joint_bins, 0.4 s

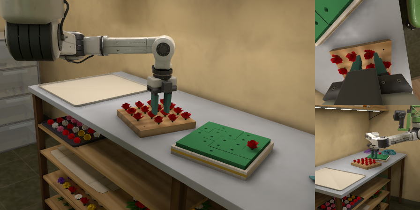R joints -54 77 89 103 -78 -94 58, 772 11 85, 0 0 -100, -96 27 0, 38. Torso joints 332. Base. Camera 9 -755 484, 66 68 -33, 73 -69 4

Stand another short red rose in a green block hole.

125 128 129 129 129 130 131 103 129 128 128 128
